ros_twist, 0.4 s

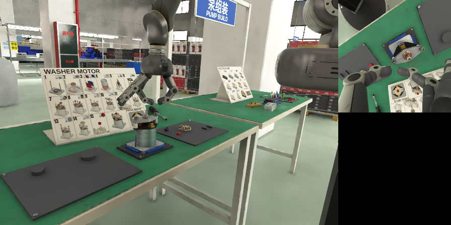R 543 -46 155, 0 0 -100, 78 63 0, 12, tips 0 -19 158, 30 124 157, 0 17 160, -30 124 157. Base. Camera 184 688 328, 37 -90 -24, -92 -39 5

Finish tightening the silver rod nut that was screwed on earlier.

twist: {linear: {x: 0.000, y: 0.000, z: -0.052}, angular: {x: 0.00, y: 0.00, z: 0.11}}
gripper: {position: 0.012}
thumb: {thumb_x: 0.000, thumb_y: 0.000, thumb_z: 0.000}
index: {index_x: 0.000, index_y: 0.000, index_z: 0.000}
middle: {middle_x: 0.000, middle_y: 0.000, middle_z: 0.000}
ring: {ring_x: 0.000, ring_y: 0.000, ring_z: 0.000}
cmd_vel: {linear: {x: 0.000, y: 0.000}, angular: {z: 0.000}}
